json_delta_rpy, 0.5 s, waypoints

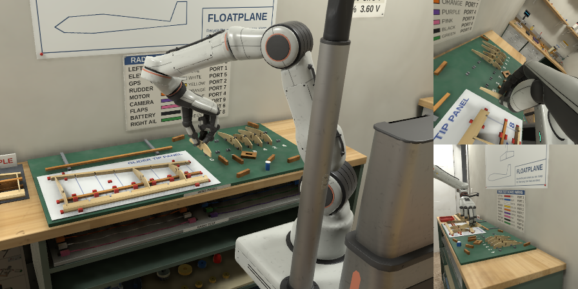R 550 112 102, 0 -7 -100, -1 -100 7, 0, tips 21 56 176, 33 76 178, 9 77 178, -14 59 84, -31 57 76. Camera -654 720 669, 80 -45 -40, -47 -88 4

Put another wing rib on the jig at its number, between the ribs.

{"arm": {"position": {"x": -35.5, "y": 118.3, "z": -4.7}, "rotation": {"roll": 2.5, "pitch": -0.3, "yaw": 0.0}, "thumb": {"thumb_x": 0.7, "thumb_y": 4.2, "thumb_z": -1.3}, "index": {"index_x": -0.2, "index_y": -2.2, "index_z": -0.7}, "middle": {"middle_x": 0.1, "middle_y": -1.4, "middle_z": 0.0}, "ring": {"ring_x": 0.2, "ring_y": -0.3, "ring_z": 0.1}, "little": {"little_x": 0.7, "little_y": -0.1, "little_z": -0.1}}}
